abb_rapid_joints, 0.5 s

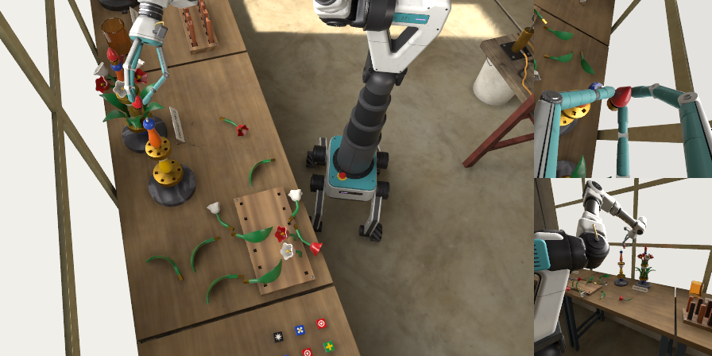R joints 141 15 97 110 99 81 129, 440 -714 424, 80 -10 -59, 7 -96 27, 23, tips 0 -19 199, 15 9 199, -15 8 199. Torso joints 402. Base. Camera 1117 -301 1289, -49 -5 -87, -12 99 1
MoveAbsJ [141.0,14.7,96.6,110.4,98.7,80.7,128.9], vmax, fine, tool0;
g_MoveTo 22.5;
Set_thumb [0.0,-19.0,198.9];
Set_index [14.9,8.6,198.7];
Set_middle [-14.5,8.3,198.8];
Set_torso [402.2];
Set_base [0.0,0.0,0.0];

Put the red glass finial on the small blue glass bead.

MoveAbsJ [141.9,12.6,100.1,113.8,101.7,79.0,144.8], vmax, fine, tool0;
g_MoveTo 7.7;
Set_thumb [0.0,-2.7,193.9];
Set_index [-1.1,-5.4,191.7];
Set_middle [1.5,-5.7,191.8];
